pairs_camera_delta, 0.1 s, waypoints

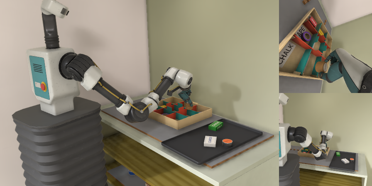R 278 57 1722, 50 76 40, -35 -25 90, 23, tips 15 20 124, 15 71 125, 6 45 63, -10 43 56, -22 42 51. Base. Camera 689, -6 -96 -29

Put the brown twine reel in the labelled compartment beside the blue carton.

position x=-1 y=-1 z=+4 rotation rx=+0.0 ry=-1.1 rz=-0.3 grip=-15 thumb thumb_x=+1 thumb_y=+12 thumb_z=-2 index index_x=+2 index_y=-11 index_z=-2 middle middle_x=+0 middle_y=-1 middle_z=+1 ring ring_x=+0 ring_y=+0 ring_z=+0 little little_x=+1 little_y=+0 little_z=+0 | base forward=+0 left=+0 turn_left=+0.0
